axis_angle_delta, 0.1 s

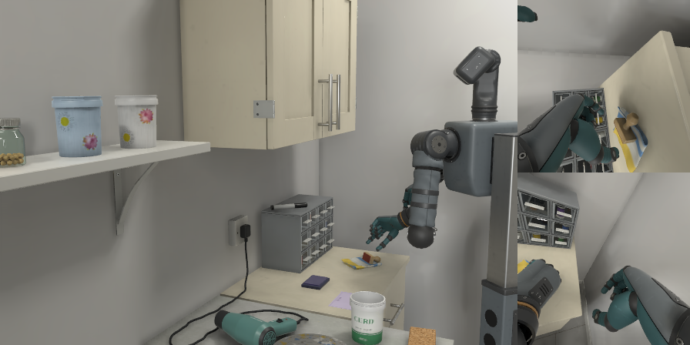R 380 25 173, -3 17 -98, 99 17 0, 20, tips 15 23 124, 15 71 126, 6 43 75, -10 40 66, -21 39 60. L 355 197 70, 8 71 -70, -100 9 -3, 45, tips 15 -5 124, 15 -88 125, 6 -43 74, -10 -40 66, -21 -39 60. Camera -1285 1165 621, 94 -30 -15, -31 -95 -1

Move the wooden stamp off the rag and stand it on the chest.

right position: 0.0 0.0 0.0; gripper: 2.0; thumb: 0.0 0.0 0.0; index: 0.0 0.0 -0.1; middle: 0.0 0.0 0.0; ring: 0.0 0.0 0.0; little: 0.0 0.1 -0.1
left position: 0.1 -0.5 -0.4; rotation: 0.96 0.12 0.25 7.1; gripper: 4.6; thumb: 0.0 0.0 0.0; index: 0.0 0.0 0.0; middle: 0.0 0.0 0.0; ring: 0.0 0.0 0.0; little: 0.1 0.0 0.0
